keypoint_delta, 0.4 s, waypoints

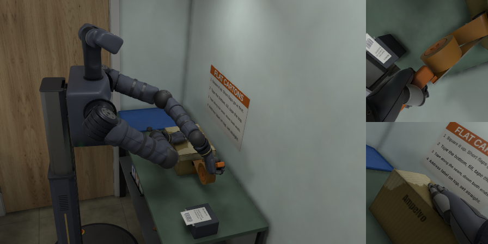R 66 1074 1593, 34 90 28, 69 -44 57, 28, tips 52 105 74, 27 144 97, 4 153 101, -18 145 97, -40 124 84. L 275 971 1281, 91 33 24, 22 -89 41, 0, tips 15 -59 110, 20 -40 79, 5 -34 76, -7 -27 73, -18 -27 72. Base. Camera 1153, 4 50 87, 100 -8 0

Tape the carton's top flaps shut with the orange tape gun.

R503507500498500497493506491t500499502i499497504m498496505r500498502l500501499 L500499506499502500498503502t499481486i500505492m501502495r499499497l502499497 B500500500
